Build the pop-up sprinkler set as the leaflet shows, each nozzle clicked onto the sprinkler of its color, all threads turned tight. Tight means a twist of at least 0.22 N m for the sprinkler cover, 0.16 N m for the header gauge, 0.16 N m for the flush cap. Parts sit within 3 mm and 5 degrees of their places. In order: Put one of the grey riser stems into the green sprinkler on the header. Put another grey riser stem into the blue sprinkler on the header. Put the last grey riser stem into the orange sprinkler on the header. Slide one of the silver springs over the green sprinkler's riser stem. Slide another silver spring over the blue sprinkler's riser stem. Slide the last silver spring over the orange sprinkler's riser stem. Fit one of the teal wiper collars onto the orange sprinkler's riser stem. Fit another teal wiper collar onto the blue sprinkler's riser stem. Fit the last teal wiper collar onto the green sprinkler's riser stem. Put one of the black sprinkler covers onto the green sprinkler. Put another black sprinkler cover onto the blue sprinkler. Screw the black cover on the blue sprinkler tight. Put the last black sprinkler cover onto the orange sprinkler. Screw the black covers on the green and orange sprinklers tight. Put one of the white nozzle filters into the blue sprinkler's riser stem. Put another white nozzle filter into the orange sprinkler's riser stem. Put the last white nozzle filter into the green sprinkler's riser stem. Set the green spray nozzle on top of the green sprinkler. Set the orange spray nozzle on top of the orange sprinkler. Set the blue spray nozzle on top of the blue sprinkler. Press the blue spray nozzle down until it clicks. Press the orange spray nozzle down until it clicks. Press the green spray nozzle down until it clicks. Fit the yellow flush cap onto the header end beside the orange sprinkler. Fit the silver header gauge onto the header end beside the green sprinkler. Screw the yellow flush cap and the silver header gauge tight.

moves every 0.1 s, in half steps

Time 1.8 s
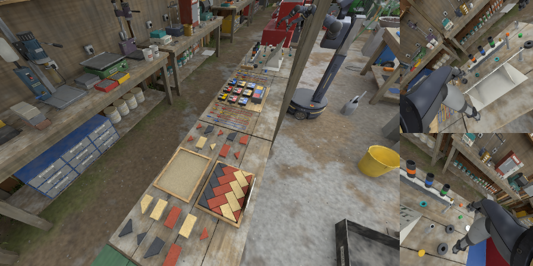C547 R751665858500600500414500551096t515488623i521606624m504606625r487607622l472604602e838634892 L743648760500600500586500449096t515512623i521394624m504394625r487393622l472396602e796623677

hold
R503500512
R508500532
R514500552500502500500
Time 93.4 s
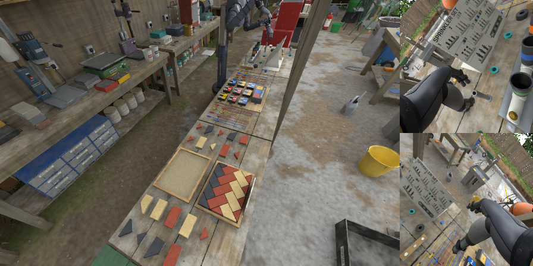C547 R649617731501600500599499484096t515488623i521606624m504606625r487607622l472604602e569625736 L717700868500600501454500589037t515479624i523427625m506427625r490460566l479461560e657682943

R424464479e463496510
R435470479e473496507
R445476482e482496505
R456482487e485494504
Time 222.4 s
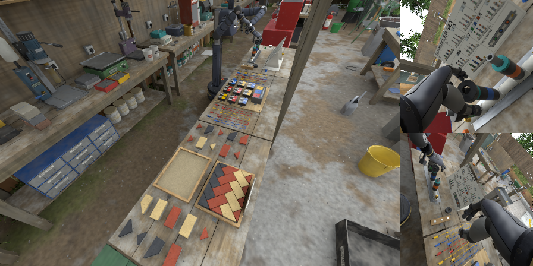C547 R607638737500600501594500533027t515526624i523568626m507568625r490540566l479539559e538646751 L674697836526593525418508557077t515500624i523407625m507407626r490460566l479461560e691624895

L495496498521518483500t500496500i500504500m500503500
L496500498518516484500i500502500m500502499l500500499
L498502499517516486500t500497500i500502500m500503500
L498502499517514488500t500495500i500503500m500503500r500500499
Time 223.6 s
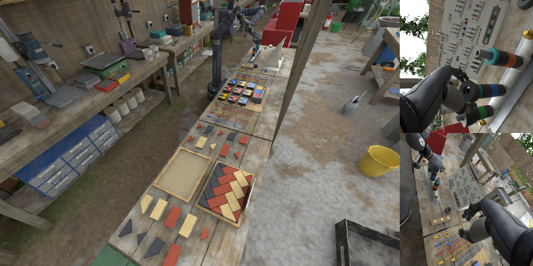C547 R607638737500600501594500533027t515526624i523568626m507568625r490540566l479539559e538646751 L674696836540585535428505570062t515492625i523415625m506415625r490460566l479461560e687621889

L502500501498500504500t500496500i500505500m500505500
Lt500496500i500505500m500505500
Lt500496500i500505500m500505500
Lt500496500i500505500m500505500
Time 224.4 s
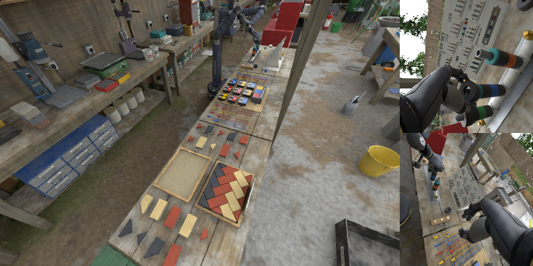C547 R607638737500600501594500533027t515526624i523568626m507568625r490540566l479539559e538646751 L674696836539585535429504570051t515489625i524422626m506425626r490460566l479461560e688622889

Lt501485498i499507499m500504498r500500497l500500498
Lt501479497i499509499m500506498l501500497
Lt501482498m500507498r500500497
Lt501482498i499510499m500509498r500500497l501500497
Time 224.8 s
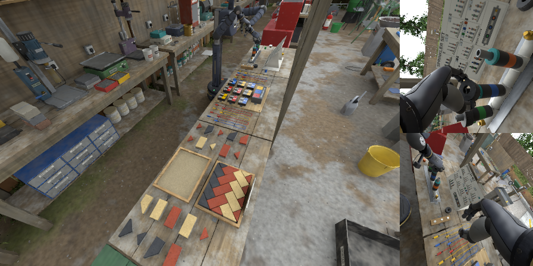C547 R607638737500600501594500533027t515526624i523568626m507568625r490540566l479539559e538646751 L674696836539585535429504570047t515486624i524423625m506424625r490460563l480461557e688622889

L502496501496494505500r500500497
L503494503490490507500r500500497l500500498
L505494504487488509500t501482497r500500497l500500498
L505492504483486512500
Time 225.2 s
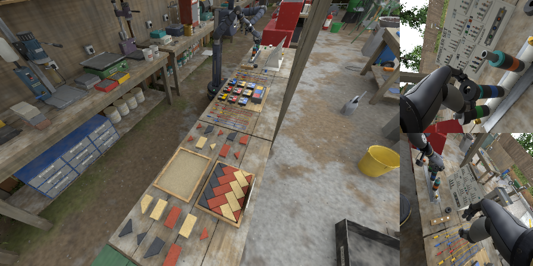C547 R607638737500600501594500533027t515526624i523568626m507568625r490540566l479539559e538646751 L674695836531590530423505564047t515486624i524423625m506425625r491460559l479461554e690622892

L505492504481482513500r500499498l500499498
L505494504481482513500
L505494504480482515500
L504494506480480515500r499499499l500499499
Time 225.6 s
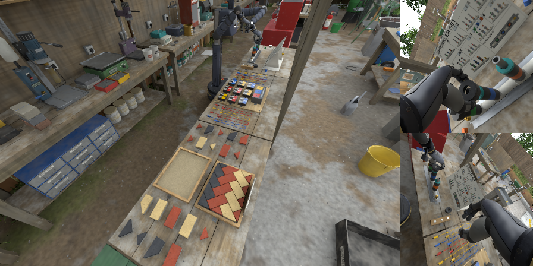C547 R607638737500600501594500533027t515526624i523568626m507568625r490540566l479539559e538646751 L674694837517596520414505551047t515486624i524423625m506425625r491459558l479460552e693625900

L504496506480480515500
L505498504480482515500
L505500504483484514500t502482497r500499499l500499499
L505500504483484512500
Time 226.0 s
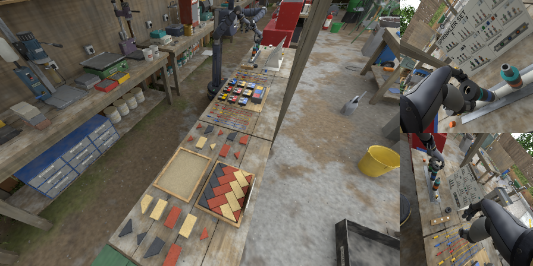C547 R607638737500600501594500533027t515526624i523568626m507568625r490540566l479539559e538646751 L675694837505600507408502539047t515486624i524423625m506425625r490458557l478459551e696629907

L503500503484486510500
L503498503488490508500
L501500503494494504500
hold
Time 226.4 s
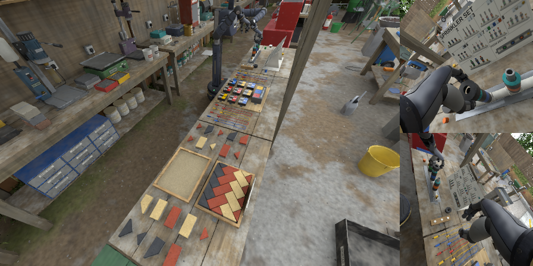C547 R607638737500600501594500533027t515526624i523568626m507568625r490540566l479539559e538646751 L675694838500600500405500532047t515486624i524423625m506425625r490458556l478458551e697631911

L500500500
hold
hold
L497500501
L496502500
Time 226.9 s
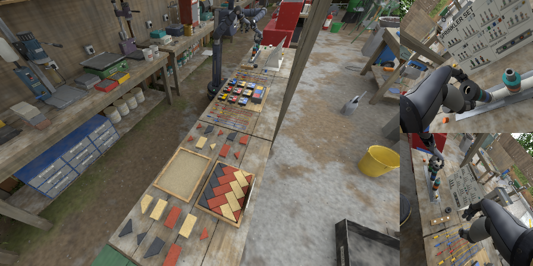C547 R607638737500600501594500533027t515526624i523568626m507568625r490540566l479539559e538646751 L675694838500600500405500532047t515486624i524423625m506425625r490458556l478458551e697631911

hold
L500504500e499496497
L500506500e499496497
L500508500
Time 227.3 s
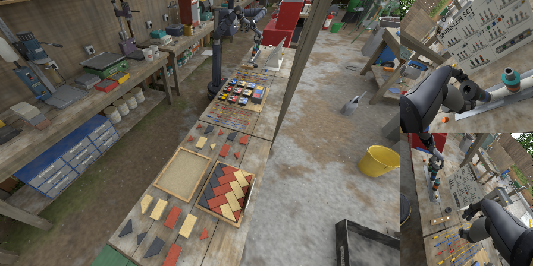C547 R607638737500600501594500533027t515526624i523568626m507568625r490540566l479539559e538646751 L675695838500600500405500532047t515486624i524423625m506425625r490458556l478458551e697631910

L500510500
L500510500
hold
hold
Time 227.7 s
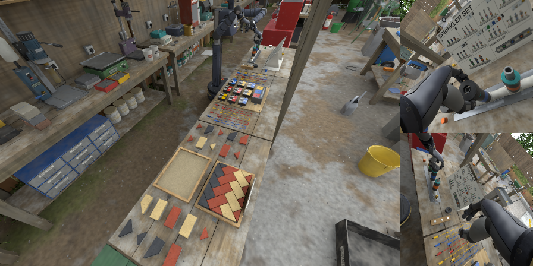C547 R607638737500600501594500533027t515526624i523568626m507568625r490540566l479539559e538646751 L675696838500600500405500532047t515486624i524423625m506425625r490458556l478458551e697632910

L500500500
hold
hold
hold
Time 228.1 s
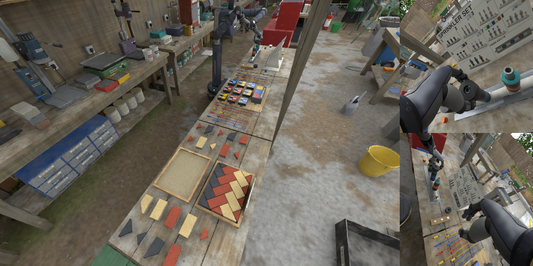C547 R607638737500600501594500533027t515526624i523568626m507568625r490540566l479539559e538646751 L675696837500600500405500532047t515486624i524423625m506425625r490458556l478458551e697632910

hold
hold
L501506498
L501512498
L500520500501500503500
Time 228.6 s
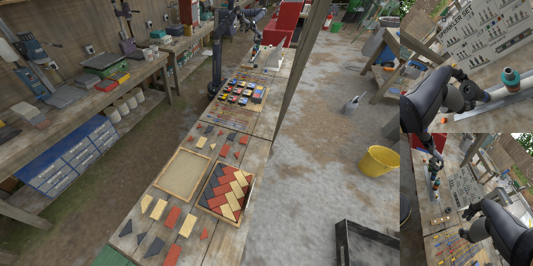C547 R607638737500600501594500533027t515526624i523568626m507568625r490540566l479539559e538646751 L675696837500600500405500532047t515486624i524423625m506425625r490458556l478458551e697632910

L500528500
L498530499
L500520500
L498514499
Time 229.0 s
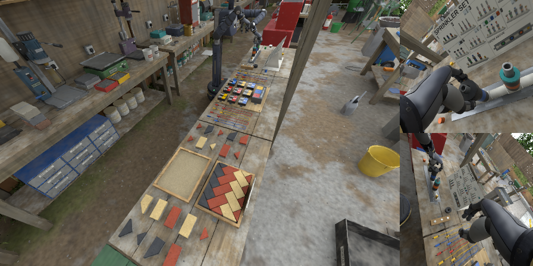C547 R607638737500600501594500533027t515526624i523568626m507568625r490540566l479539559e538646751 L675701837499600500405499532047t515486624i524423625m506425625r490458556l478458551e697636910

L497510501
L497510501
L497510501
hold
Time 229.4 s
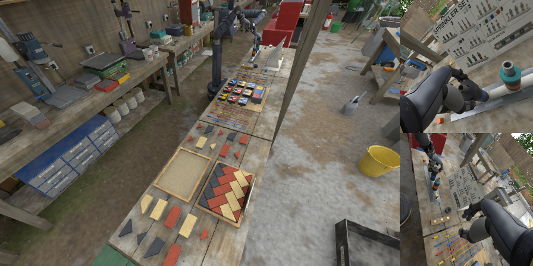C547 R607638737500600501594500533027t515526624i523568626m507568625r490540566l479539559e538646751 L675703837500600500405500532047t514486624i524423625m506424625r490458556l478458551e697637910

L496502498
hold
hold
L496502498502544501500e508488536
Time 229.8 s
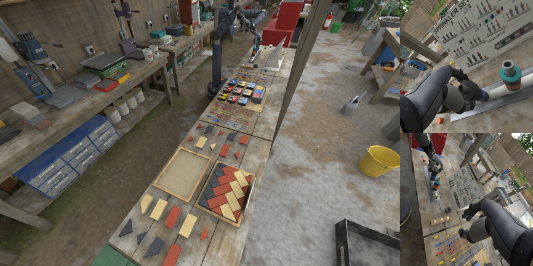C547 R607638737500600501594500533027t515526624i523568626m507568625r490540566l479539559e538646751 L675703837500600500405500532047t514486624i524423625m506424625r490458556l478458551e697637910

L496502498501588503500e512474576
L496502500499604502500t504482498i499510498r500499499
L496502500499604502500e504474583
L495502502501600503500
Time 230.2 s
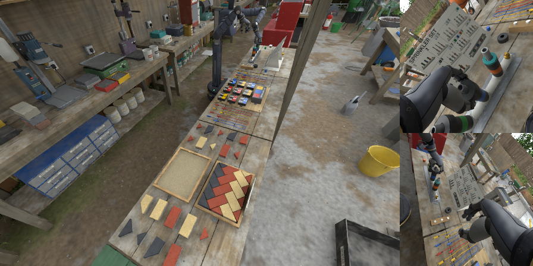C547 R607638737500600501594500533027t515526624i523568626m507568625r490540566l479539559e538646751 L675703837500600500449500586047t515485624i524423625m506424625r490457556l478458551e699631927

L493502501501594503500e495446535
L495502502499578502500e491434505
L495502502499560502500
L497502503499550502500
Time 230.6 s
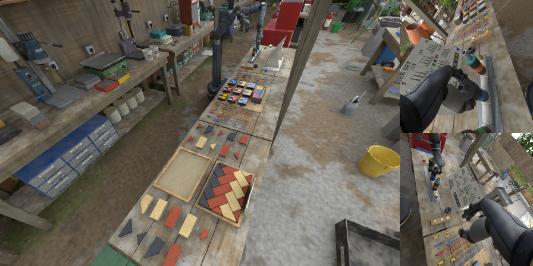C547 R607638737500600501594500533027t515526624i523568626m507568625r490540566l479539559e538646751 L675703837500600500506500600047t515485624i524423625m506424625r490457556l478458551e697619930

L497502503500548500500e503508503
L497502501500550500500e510560516
L497502503502558501500e511596514
Re497498501 L497500503501564503500e506606505
